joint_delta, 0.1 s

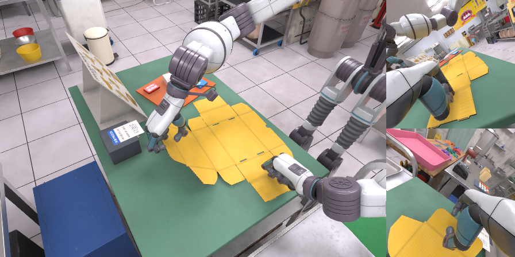R joints 71 19 -55 69 37 -73 34, 885 -61 148, -9 0 -100, 99 8 -8, 18, tips 24 30 133, 26 82 133, 8 54 93. L joints 54 50 -66 89 122 -49 -81, 613 140 17, 3 -38 -92, -7 92 -38, 0, tips 30 -54 100, 25 -62 154, 9 -54 93. Torso joints 552. Base. Camera 1068 398 731, -35 -60 -72, -86 52 -1

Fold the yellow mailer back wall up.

R498527510590509435528498t500500500i501496499m501500500 L500492491492485508500500t500499500i499495501m500500500 T498 B500500500
